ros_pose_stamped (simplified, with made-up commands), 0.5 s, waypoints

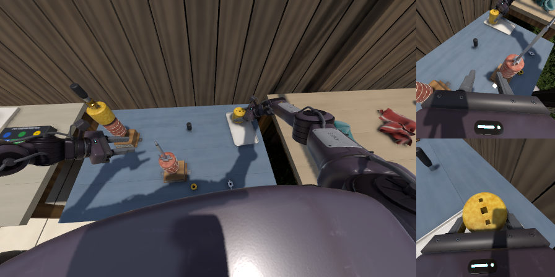R 662 -313 43, 44 60 -67, 81 -59 0, 75. L 430 244 266, 33 -65 -68, -89 -45 0, 47. Base. Camera 123 -12 741, 50 -10 -86, -19 -98 0
right_pose: {position: {x: 0.6623, y: -0.3126, z: 0.0432}, orientation: {x: -0.814, y: -0.413, z: -0.364, w: 0.185}}
right_gripper: {position: 0.0754}
left_pose: {position: {x: 0.4296, y: 0.2437, z: 0.2659}, orientation: {x: 0.780, y: -0.482, z: 0.340, w: 0.209}}
left_gripper: {position: 0.0471}
base: {forward: 0.0000, left: 0.0000, turn_left: 0.000}

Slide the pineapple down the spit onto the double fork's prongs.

right_pose: {position: {x: 0.6279, y: -0.2737, z: 0.1224}, orientation: {x: -0.809, y: -0.422, z: -0.363, w: 0.190}}
right_gripper: {position: 0.0732}
left_pose: {position: {x: 0.4288, y: 0.2433, z: 0.2664}, orientation: {x: 0.780, y: -0.482, z: 0.341, w: 0.208}}
base: {forward: 0.0001, left: 0.0000, turn_left: 0.000}
